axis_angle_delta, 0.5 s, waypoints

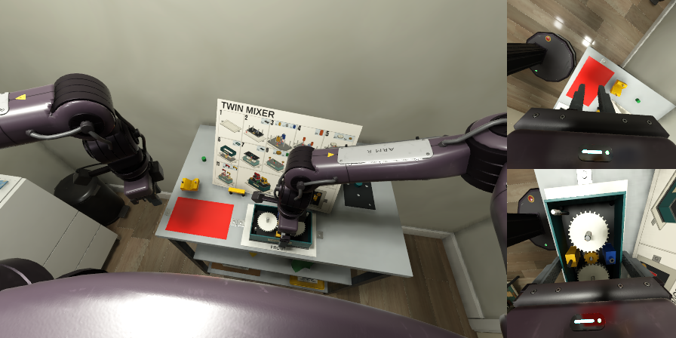R 372 -41 44, 0 1 -100, 100 1 0, 110. L 339 298 191, 0 0 -100, 89 46 0, 24. Base. Head 9 56. Camera 126 14 688, 56 9 -83, 16 -99 0

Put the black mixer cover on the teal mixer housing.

right position: 0.0 -0.7 5.5; rotation: 0.10 -0.99 0.11 0.4; gripper: 7.0
left position: 0.0 0.0 0.0
base: 0.0 0.0 0.0
head: -0.1 0.0
